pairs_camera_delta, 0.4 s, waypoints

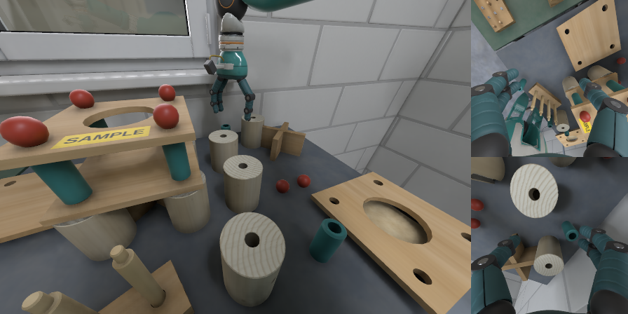R -10 -135 463, -1 83 56, -78 -36 52, 94, tips 0 -56 145, 12 55 147, -12 55 147. L -416 -31 56, 0 82 57, 15 -56 81, 96, tips 0 57 146, 12 -56 147, -12 -55 147. Base. Head -46 34. Camera 303, 0 -82 -57

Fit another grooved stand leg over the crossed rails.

R: position x=-25 y=+13 z=-24 rotation rx=-0.2 ry=+29.9 rz=+20.1 grip=+1 thumb thumb_x=+0 thumb_y=-1 thumb_z=+0 index index_x=+0 index_y=+1 index_z=+0 middle middle_x=+0 middle_y=+0 middle_z=+0 | L: position x=+1 y=+1 z=+1 rotation rx=+0.3 ry=+0.2 rz=-0.3 thumb thumb_x=+0 thumb_y=+0 thumb_z=+0 index index_x=+0 index_y=+0 index_z=+0 middle middle_x=+0 middle_y=-1 middle_z=+0 | base forward=+0 left=+0 turn_left=+0.0
